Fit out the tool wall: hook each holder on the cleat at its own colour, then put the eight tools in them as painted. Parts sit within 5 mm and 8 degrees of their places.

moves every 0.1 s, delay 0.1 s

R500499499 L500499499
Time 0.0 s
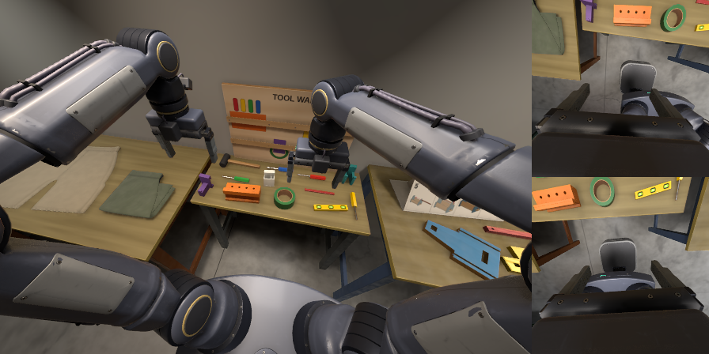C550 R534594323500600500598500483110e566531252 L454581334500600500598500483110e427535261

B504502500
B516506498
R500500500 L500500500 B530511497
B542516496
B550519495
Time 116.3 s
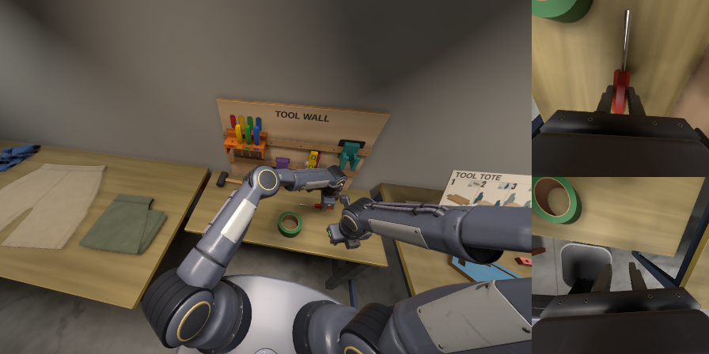C550 R567653305512599510599488508030e573533253 L569683359508600504513495599025e498602329

L456458513506491482500
L453456514506490482500
R498500500499499500500 L453456514506490481500
R496501503 L452455515507490480500
R492504511497498500500 L453456514507490481500
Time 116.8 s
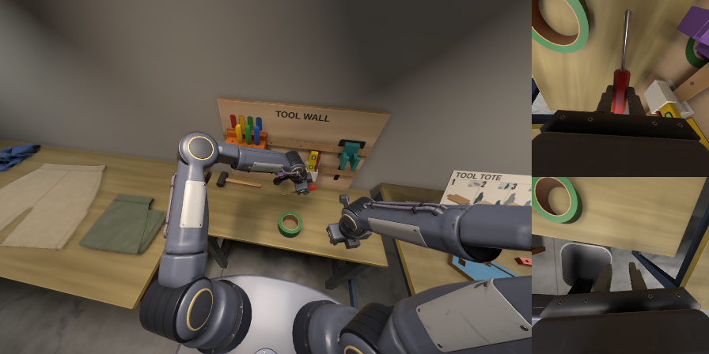C550 R567653305512599509599488508030e573533254 L548662367537591518493483598025e458576333

R485509523493496500500 L451454515507490481500
R476514535489494500500 L452454516507490480500
R469518546487492500500 L451454517507490480500
R465520551485491501500 L452455516506490481500
R463522553484491502500 L450453516507490480500
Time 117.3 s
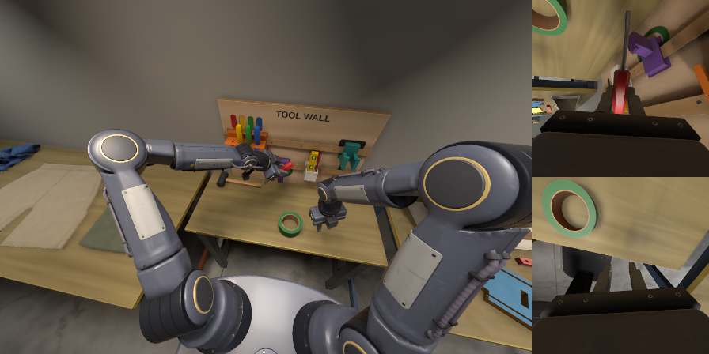C550 R555661323512599492597490521030e564539277 L519635377563566541464478591025e424564317

R465522550485491501500 L450453516507490480500
R470521544487492501500 L451453516507490480500
R478520534490494501500 L451453517507490480500
R487518521494496501500 L449452519508489480500
R495513508498498500500 L451453521507489481500
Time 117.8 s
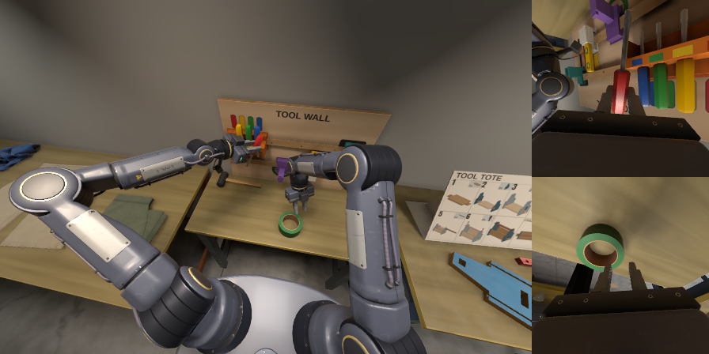C550 R540673346512594469593500536030e553564307 L492609386572534560441485579025e395574299

R500508501 L451452523507490480500
L455458526507491482500
L464468529506492485500
L476480528504494489500
R501500499 L489495522502496494500
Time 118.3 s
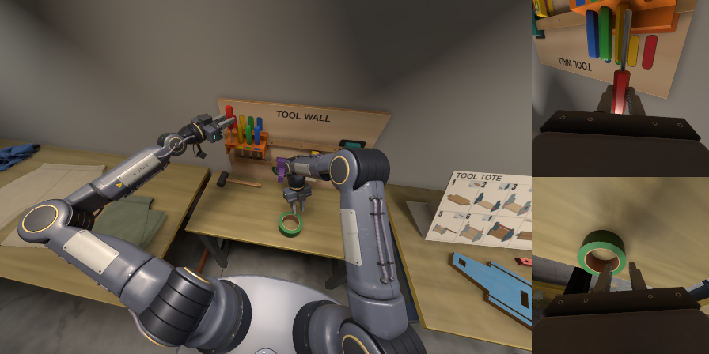C550 R539675347513594468593500537030e552568310 L469588400567504574426498567025e383595294

R501500499 L497504516502498497500e504514513
L501508510
L502508506
L502505502
L501501500
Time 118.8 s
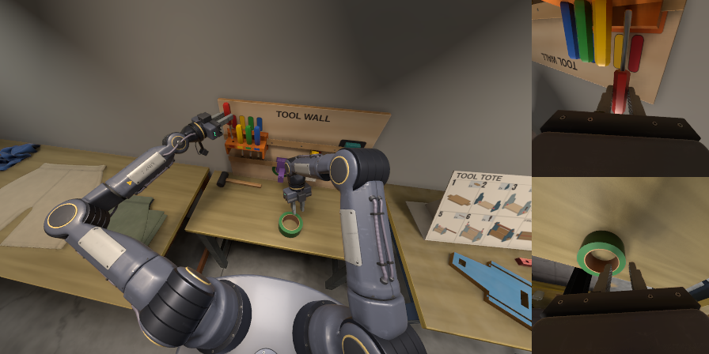C550 R539676347513594468593500537030e551568310 L467591407565499576424500565025e384603299

L501500499
hold
hold
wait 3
R502499499 L503498498
hold
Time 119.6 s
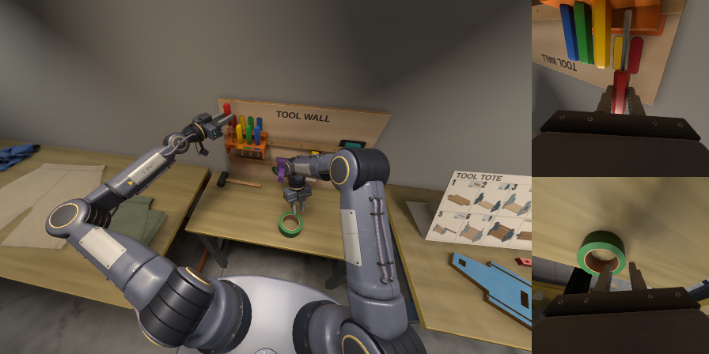C550 R539676347513594468593500537030e551568310 L467592408565500576424500565025e384603299

R502500498
L501499498
R501499499
hold
L501499498
L501500498
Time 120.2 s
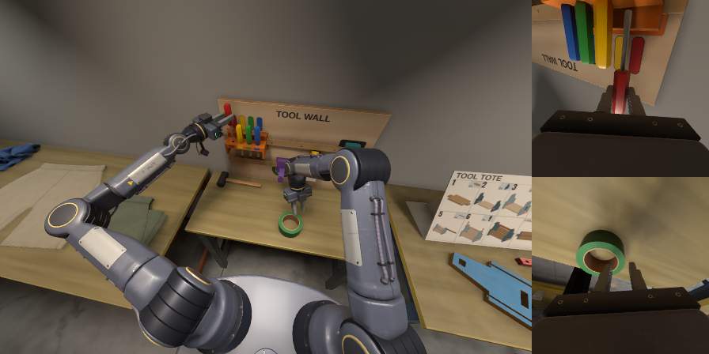C550 R539676347513594468593500537030e552568310 L467592407565500576424500565025e384603299

L501502498
L501504498500499500500
L501504498
L501504498
L501505499
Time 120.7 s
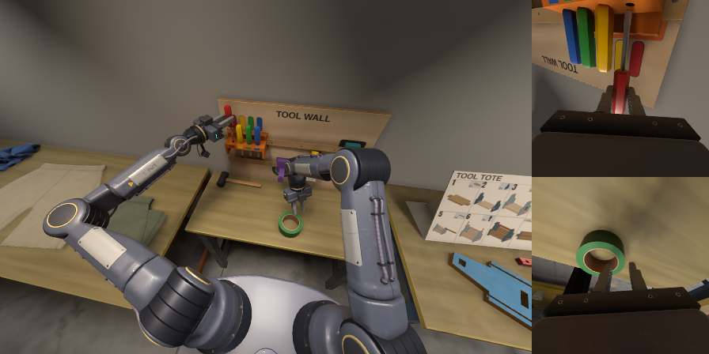C550 R539676347513594468593500537030e552568310 L467593407564500577423500564025e384602299

L501504499
L501502499
L501501498
hold
hold
